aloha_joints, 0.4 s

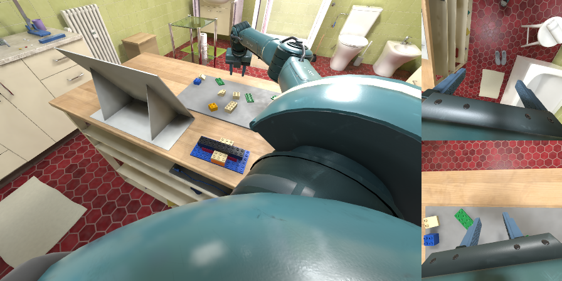R joints 76 62 -71 35 -112 70 35, 502 -722 78, 18 -33 -92, -88 -48 0, 48. L joints 113 16 -98 31 -77 108 -150, 610 238 318, 0 0 -100, -25 97 0, 110. Torso joints 398. Base. Head -48 49. Camera 81 -58 463, 44 -48 -76, -74 -67 0
[1.971, 0.277, -1.717, 0.537, -1.344, 1.880, -2.617, 1.00, 1.327, 1.083, -1.233, 0.609, -1.958, 1.222, 0.619, 0.43, 0.398, 0.000, 0.000, 0.000, -0.838, 0.861]

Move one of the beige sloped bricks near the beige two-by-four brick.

[1.970, 0.277, -1.717, 0.536, -1.344, 1.880, -2.617, 1.00, 1.327, 1.083, -1.233, 0.610, -1.958, 1.223, 0.619, 0.43, 0.398, 0.016, 0.005, 0.003, -0.837, 0.861]
